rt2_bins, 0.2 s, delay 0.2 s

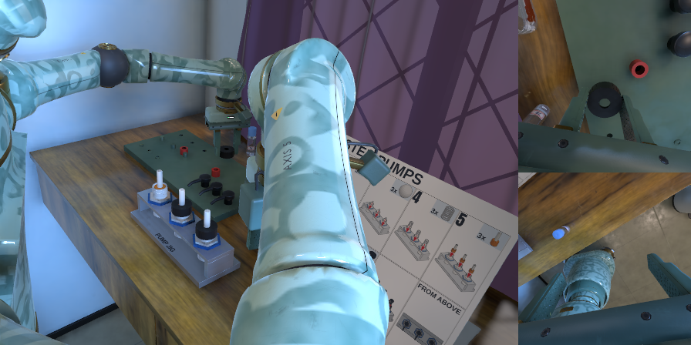R 442 -233 283, 0 0 -100, 0 -100 0, 110. L 629 446 70, 1 0 -100, -100 4 -1, 41. Base. Camera 259 -546 614, 37 78 -50, 92 -39 8

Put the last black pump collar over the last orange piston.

0 128 128 128 128 128 128 0 101 107 143 128 128 183 184 128 128 128
